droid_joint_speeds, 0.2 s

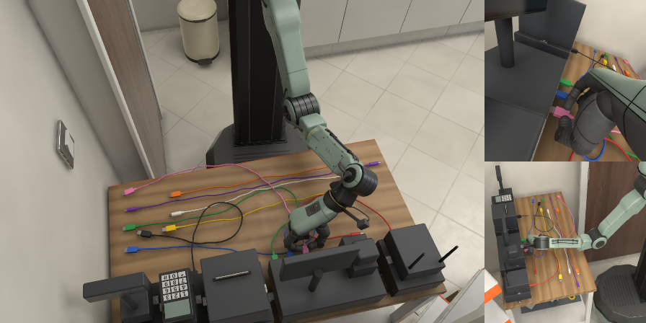R joints -14 36 76 -44 -102 96, 751 16 22, 31 -4 -95, 0 -100 5, 4, tips 22 40 128, 26 70 130, 8 54 76, -14 51 67. Torso joints 573. Base. Camera 1149 -177 1108, -55 4 -84, 9 100 -2

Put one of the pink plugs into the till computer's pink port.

[0.02, -0.07, 0.10, 0.04, 0.12, -0.18, 1.00, 0.005, 0.047, -0.035, 0.008, -0.040, -0.039, 0.000, 0.000, 0.000, 0.000, 0.000, 0.000, 0.000, 0.000, 0.000, 0.00]
